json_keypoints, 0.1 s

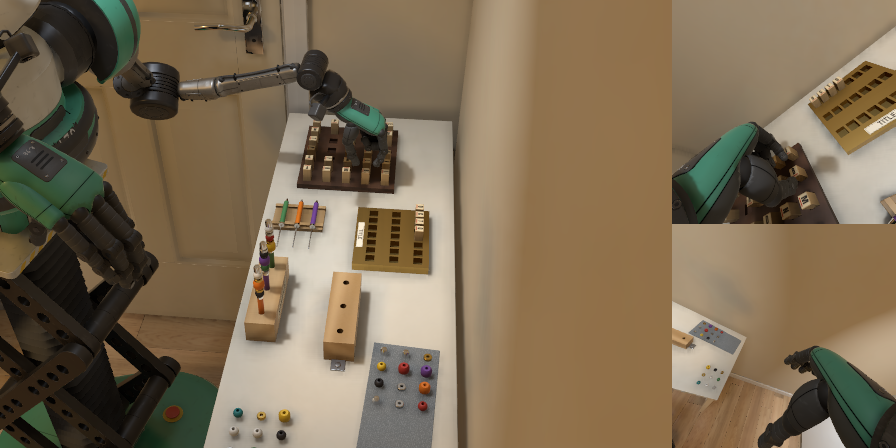R 368 -307 479, -1 0 -100, 100 0 -1, 96, tips 15 -12 123, 21 106 124, 4 106 125, -13 107 122, -28 104 102. L 448 449 66, 0 0 -100, -97 -22 0, 14, tips 15 -27 124, 15 -68 125, 7 -43 74, -10 -40 65, -22 -39 59. Base. Camera 795 -789 1036, -24 71 -66, 95 31 0
{"right": {"points": [368.6, -307.6, 598.8, 309.6, -307.5, 479.4, 425.6, -307.4, 478.3], "thumb": [15.0, -12.1, 123.1], "index": [21.1, 105.7, 124.2], "middle": [4.0, 106.3, 125.3], "ring": [-12.5, 106.7, 121.6], "little": [-28.1, 104.4, 102.2]}, "left": {"points": [447.6, 448.3, 186.0, 431.5, 444.8, 66.0, 464.5, 452.4, 66.1], "thumb": [14.8, -26.7, 124.2], "index": [14.7, -67.7, 125.1], "middle": [6.6, -43.4, 74.1], "ring": [-9.9, -39.9, 65.5], "little": [-21.6, -39.2, 59.4]}, "base": [0.0, 0.0, 0.000]}

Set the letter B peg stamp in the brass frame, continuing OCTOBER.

{"right": {"points": [368.6, -307.5, 598.9, 309.6, -307.4, 479.4, 425.5, -307.4, 478.4], "thumb": [14.9, -12.0, 123.1]}, "left": {"points": [448.1, 448.0, 183.8, 431.6, 444.5, 63.8, 464.9, 452.2, 63.8], "thumb": [15.0, -26.8, 124.2], "index": [14.5, -67.7, 125.1], "middle": [5.7, -43.6, 73.8], "ring": [-9.9, -39.9, 65.6], "little": [-21.5, -39.0, 59.2]}, "base": [0.0, 0.1, 0.000]}
